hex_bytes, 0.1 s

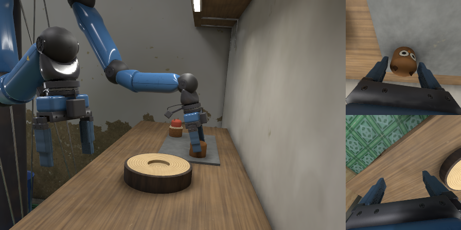R -205 192 543, 13 99 -7, 49 0 87, 94. L 113 263 929, 26 96 -8, 27 1 96, 75. Base. Camera 309, 1 17 99, 100 -7 0

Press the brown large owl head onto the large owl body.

8008008008008008000008007FE80B800800800342800800800
